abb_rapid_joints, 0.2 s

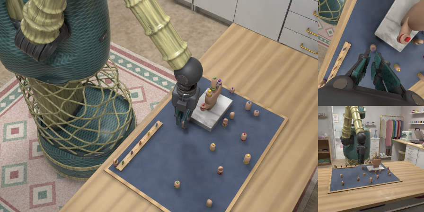R joints 155 -2 -2 116 2 -39 82, 653 -230 93, 0 -2 -100, 100 10 0, 13. Torso joints 468. Camera 912 -982 1168, -26 56 -79, 90 43 1
MoveAbsJ [155.1,-1.7,-1.7,116.1,2.1,-39.0,81.8], vmax, fine, tool0;
g_MoveTo 13.0;
Set_torso [468.1];

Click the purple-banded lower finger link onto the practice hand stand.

MoveAbsJ [154.0,-1.7,-2.1,116.3,2.8,-37.8,82.5], vmax, fine, tool0;
